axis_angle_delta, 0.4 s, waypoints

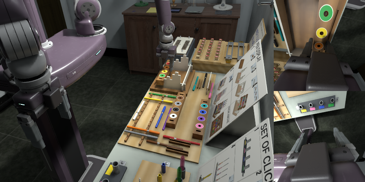R 251 -341 1095, 0 0 -100, 0 -100 0, 94. L 343 398 875, 0 0 -100, -100 1 0, 44. Base. Camera 612 -634 1459, -33 76 -56, 93 35 -8

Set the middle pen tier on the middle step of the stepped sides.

right position: 0.0 -0.1 0.0; rotation: 0.43 -0.90 -0.04 0.1
left position: 1.6 -3.1 6.9; rotation: -0.35 -0.84 -0.41 0.2; gripper: 4.9
base: 0.0 0.0 0.0
